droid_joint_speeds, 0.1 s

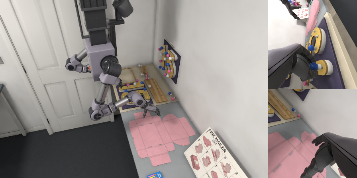R joints -33 8 138 0 -68 0, 295 -303 964, 1 -11 -99, 100 8 0, 96, tips 15 -12 123, 26 105 124, 5 106 125, -16 106 122, -40 102 103. L joints -58 12 130 47 -24 -97, 191 251 880, 57 22 -79, -45 89 -8, 23, tips 15 -26 124, 22 -63 126, 5 -64 125, -12 -43 55, -28 -41 50. Torso joints 583. Base. Camera -141 -1256 2082, 23 74 -63, 95 -32 -2

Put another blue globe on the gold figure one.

[0.00, -0.01, 0.00, 0.00, 0.00, -0.01, 0.00, 0.000, 0.000, 0.000, 0.000, 0.000, 0.000, 0.000, 0.000, 0.000, 0.000, 0.000, 0.000, 0.000, 0.000, 0.000, 0.01, 0.03, -0.07, 0.10, 0.05, -0.09, 0.92, 0.000, 0.000, 0.000, 0.000, 0.000, 0.000, 0.000, 0.000, 0.000, 0.000, 0.000, 0.000, 0.000, 0.000, 0.000, 0.000, 0.000, 0.000, 0.00]
